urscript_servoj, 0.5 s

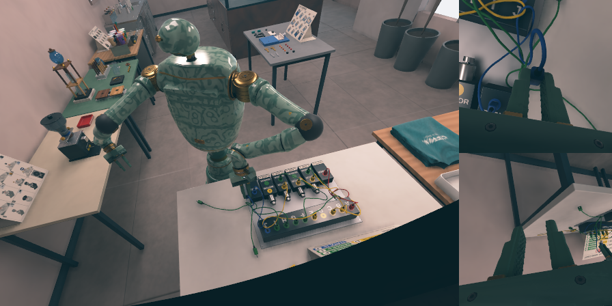R joints 82 12 131 87 -32 -126 49, 347 -405 150, 28 71 -65, -93 37 1, 26. L joints 82 65 -122 136 62 -93 -30, 321 315 176, 32 24 -92, 59 -80 0, 14. Torso joints 484. Base. Camera 760 521 985, -59 -34 -73, -37 92 -13
servoj([1.4322, 0.2165, 2.2798, 1.5192, -0.5555, -2.1980, 0.8487]) # right
rq_move(195) # right
servoj([1.4372, 1.1319, -2.1282, 2.3668, 1.0798, -1.6214, -0.5168]) # left
rq_move(223) # left
set_torso([0.484])
set_base([0.000, 0.000, 0.0000])

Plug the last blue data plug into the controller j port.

servoj([1.4318, 0.2170, 2.2797, 1.5173, -0.5557, -2.1972, 0.8498]) # right
servoj([1.1321, 1.1626, -2.1288, 2.1444, 0.4399, -1.6358, -0.3924]) # left
rq_move(255) # left
set_base([0.000, 0.000, -0.0002])
